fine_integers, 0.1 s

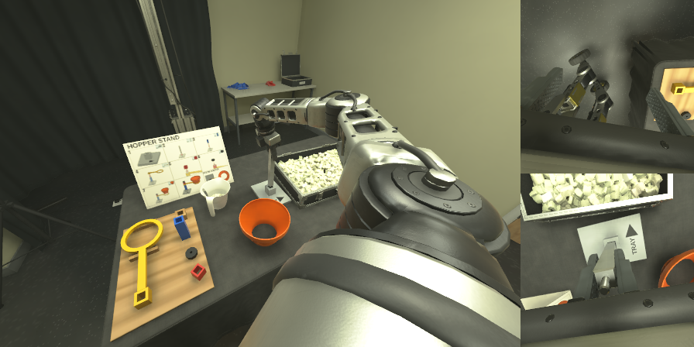R 429 -599 227, -11 -24 -96, -90 43 0, 20. L 303 274 306, 0 0 -100, 75 -66 0, 110. Base. Camera 93 -69 616, 48 -63 -61, -80 -61 0
42922,-59903,22739,15541,-24570,2135,1977,30327,27413,30599,-28585,-13028,-20,11000,0,0,0

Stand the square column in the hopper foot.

42905,-59792,22191,15546,-24564,2137,0,30318,27424,30597,-28587,-13028,-20,11000,0,0,3
